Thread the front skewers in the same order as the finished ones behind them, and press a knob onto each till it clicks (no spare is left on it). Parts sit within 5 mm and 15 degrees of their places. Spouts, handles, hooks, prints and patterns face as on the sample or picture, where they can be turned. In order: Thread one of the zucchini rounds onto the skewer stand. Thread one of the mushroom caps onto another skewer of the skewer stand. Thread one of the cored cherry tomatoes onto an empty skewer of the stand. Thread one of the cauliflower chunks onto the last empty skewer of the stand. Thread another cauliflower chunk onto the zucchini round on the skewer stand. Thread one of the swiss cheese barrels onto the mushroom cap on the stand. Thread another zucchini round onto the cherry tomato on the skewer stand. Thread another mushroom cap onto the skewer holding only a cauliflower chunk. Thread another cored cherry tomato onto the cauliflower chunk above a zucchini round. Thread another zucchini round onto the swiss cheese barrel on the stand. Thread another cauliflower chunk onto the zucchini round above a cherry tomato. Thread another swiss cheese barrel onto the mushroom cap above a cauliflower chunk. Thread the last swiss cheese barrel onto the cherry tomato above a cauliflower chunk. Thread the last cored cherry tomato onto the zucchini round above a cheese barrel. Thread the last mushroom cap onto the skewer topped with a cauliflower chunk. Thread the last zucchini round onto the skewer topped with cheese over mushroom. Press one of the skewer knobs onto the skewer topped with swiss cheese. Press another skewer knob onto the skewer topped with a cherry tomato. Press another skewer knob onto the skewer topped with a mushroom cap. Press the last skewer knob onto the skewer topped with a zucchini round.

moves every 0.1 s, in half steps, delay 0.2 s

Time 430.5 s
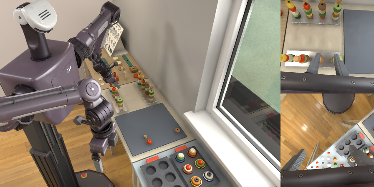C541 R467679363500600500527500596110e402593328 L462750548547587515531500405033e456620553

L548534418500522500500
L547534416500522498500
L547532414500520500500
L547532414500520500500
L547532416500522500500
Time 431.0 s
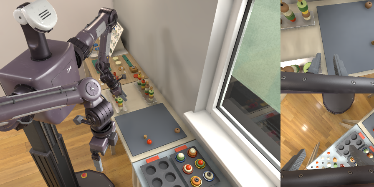C541 R467679364500600500527500596110e402593328 L476760525550587506512500401030e449632559

L547532416498522500500
L545532417498522500500
L545532417500520500500
L545532417500520500500
L545532417500522500500
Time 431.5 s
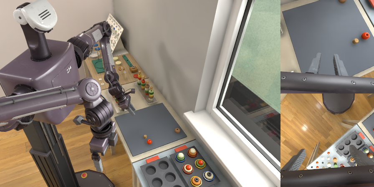C541 R467679364500600500527500596110e402593328 L489768504550587497493500400030e440651563

L547532416500522500500
L547532416498522500500
L539526426498518500500
L531520442500514498500
L517512464500508498500
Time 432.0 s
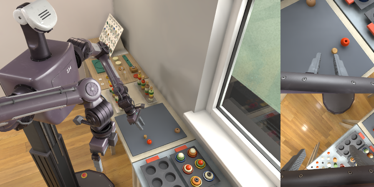C541 R467679364500600500527500596110e402593328 L503778479547587486471500404030e435684552

hold
L498498498
hold
hold
L500512502
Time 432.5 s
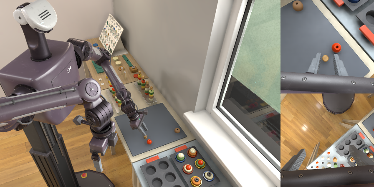C541 R467679364500600500527500596110e402593328 L506780475548587484468500405030e436688549

L502532502
L500540502
L498534502500500500470
L498524500
L496514501
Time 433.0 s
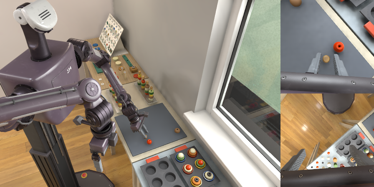C541 R467679364500600500527500596110e402593328 L506787475547587484468500405030e436690546

L496506501
L498502500
hold
hold
L494474510500498500500
L484448522500494500500e490468531
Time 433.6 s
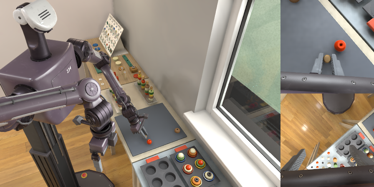C541 R467679364500600500527500596110e402593328 L506790475548587484468500405019e436692545

L469436546500486500500
L455436567500480500500
L447442579500476500500
L443452586500472500500
L444460590500470500500
